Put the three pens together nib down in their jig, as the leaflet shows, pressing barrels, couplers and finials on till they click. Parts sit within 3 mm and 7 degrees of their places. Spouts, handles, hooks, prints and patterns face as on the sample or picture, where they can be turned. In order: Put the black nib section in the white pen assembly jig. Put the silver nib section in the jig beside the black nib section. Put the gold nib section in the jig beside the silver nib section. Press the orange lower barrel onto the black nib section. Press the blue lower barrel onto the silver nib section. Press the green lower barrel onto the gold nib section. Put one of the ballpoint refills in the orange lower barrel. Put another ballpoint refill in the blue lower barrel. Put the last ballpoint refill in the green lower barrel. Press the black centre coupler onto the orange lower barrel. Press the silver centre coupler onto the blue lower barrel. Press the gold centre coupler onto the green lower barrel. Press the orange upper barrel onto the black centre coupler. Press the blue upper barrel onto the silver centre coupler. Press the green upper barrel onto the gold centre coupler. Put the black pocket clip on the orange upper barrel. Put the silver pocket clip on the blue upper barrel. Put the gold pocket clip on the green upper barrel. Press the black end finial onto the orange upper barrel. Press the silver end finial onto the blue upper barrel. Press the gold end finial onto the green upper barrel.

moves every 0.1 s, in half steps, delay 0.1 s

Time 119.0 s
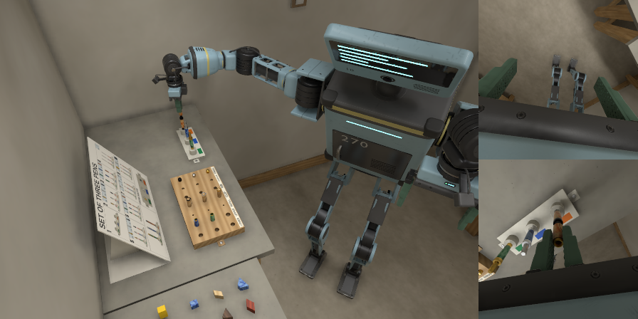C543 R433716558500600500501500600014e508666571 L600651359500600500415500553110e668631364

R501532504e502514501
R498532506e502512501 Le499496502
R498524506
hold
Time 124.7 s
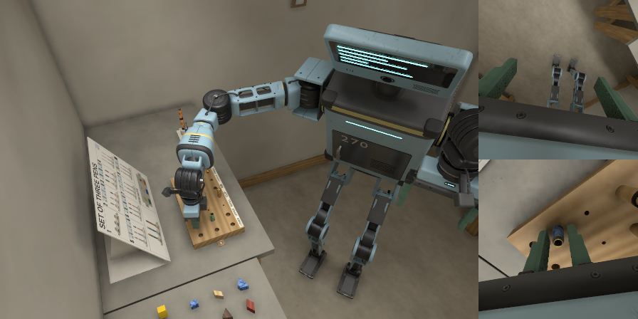C543 R459740424500600500501500600020e480671496 L599651359500600500415500553110e668631364

hold
R499496502
R499480502
R499462504
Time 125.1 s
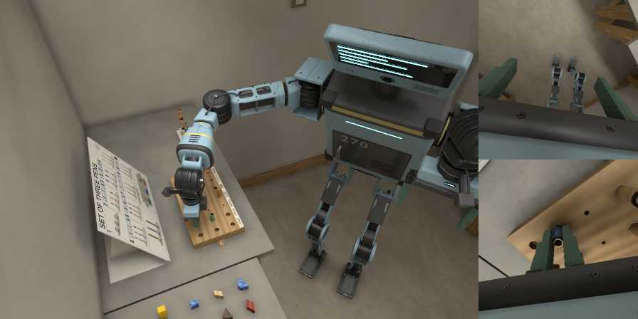C543 R459740424500600500501500600014e480671496 L599651359500600500415500553110e668631364

R494448523
R490440549
R486446575
R484458594
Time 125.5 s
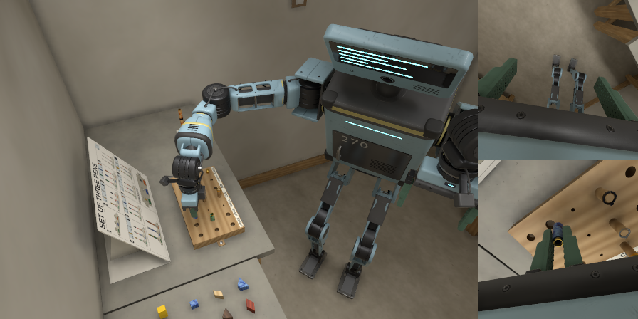C543 R458730430500600500501500600014e479667503 L599651359500600500415500553110e668631364

R483466604
R483472606
R481476605
R481478605
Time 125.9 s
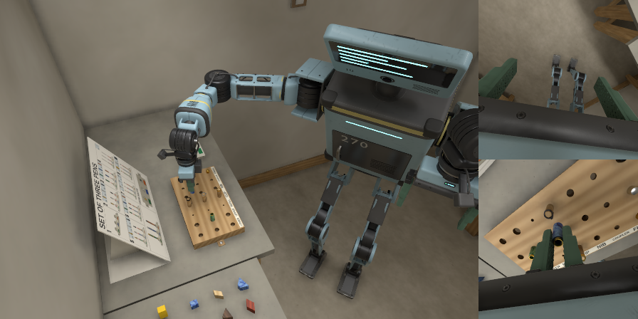C543 R454722452500600500501500600014e480665524 L599651359500600500415500553110e668631364

R481482605
R482484608
R482484608
R483482606
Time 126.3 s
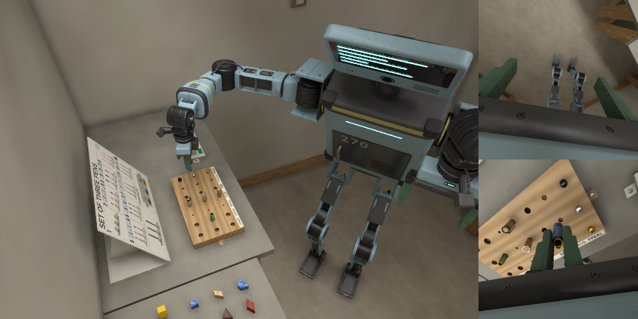C543 R451717475500600500501500600014e486664543 L599651359500600500415500553110e668631364

R481482605
R480482607e539508561
R482482608e540514557
R482484608
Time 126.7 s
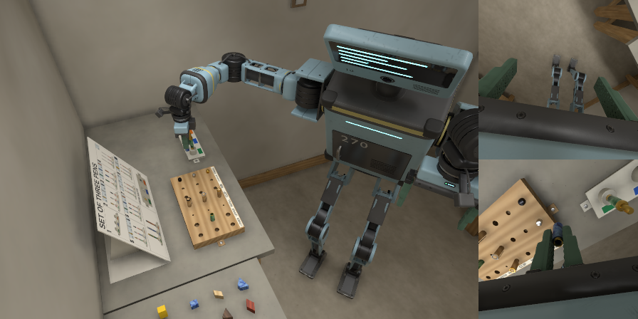C543 R447713499500600500501500600014e495665558 L599651359500600500415500553110e668631364

R481484605
R480484607
R481482605
R482484599e529506526
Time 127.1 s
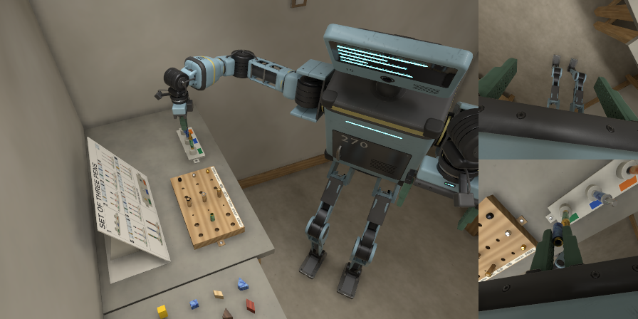C543 R443710523500600499501501600014e504666567 L599651359500600500415500553110e668631364

R487488578
R492490552
R496496524
R498500506
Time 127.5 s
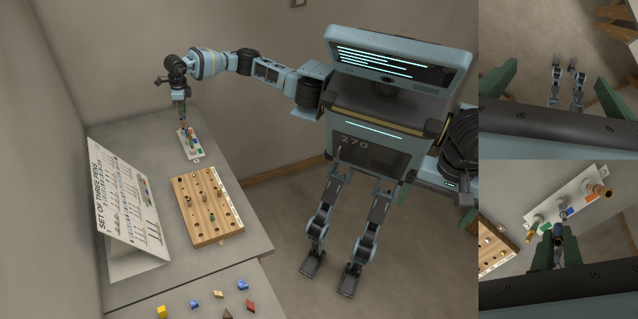C543 R440707540500600499501500600014e508666571 L599651359500600500415500553110e668631364

hold
hold
R501510504
R500520506
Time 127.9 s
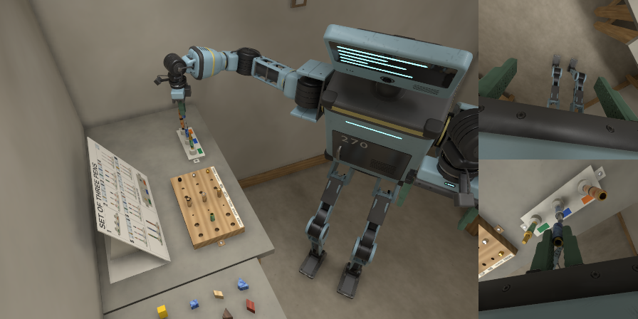C543 R440707541500600500501500600014e508666571 L599651359500600500415500553110e668631364

R501524504
R499524502
R500522500
R501522498
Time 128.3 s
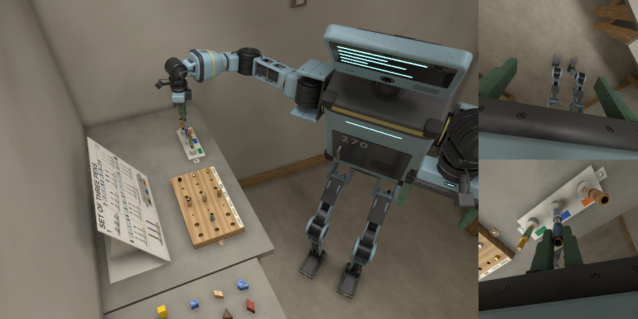C543 R440712542500600500501500600014e509667572 L599651359500600500415500553110e668631364

R502522494
R502524492e500510500
R501528496
R500532500
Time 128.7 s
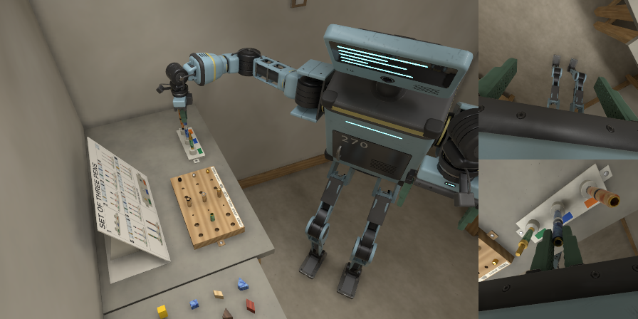C543 R441717541500600500501500600014e509667572 L600651359500600500415500553110e668631364

R499530504
R500530506
hold
R499520504
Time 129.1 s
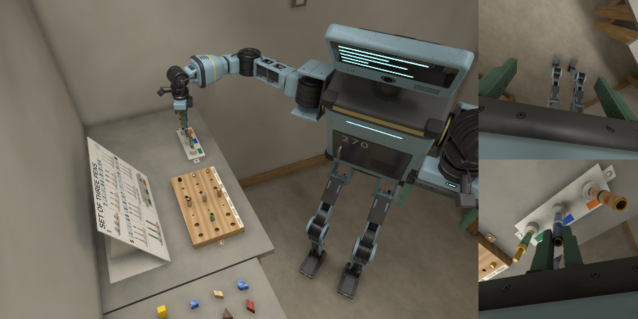C543 R441720541500600499501501600014e510668572 L600651359500600500415500553110e668631364

hold
hold
R499510502
R498502499502500501513
R498500499
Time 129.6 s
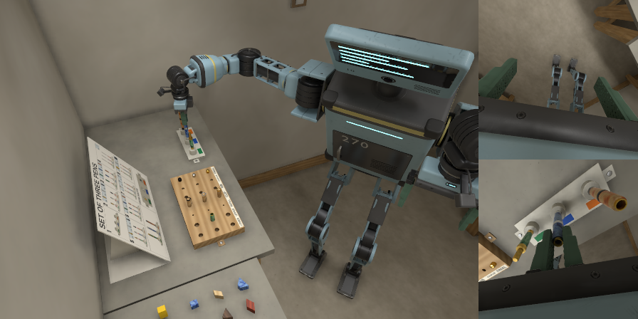C543 R441720541500600499501501600014e510668572 L600651359500600500415500553110e668631364

hold
R501498498
R501496498
R500488500
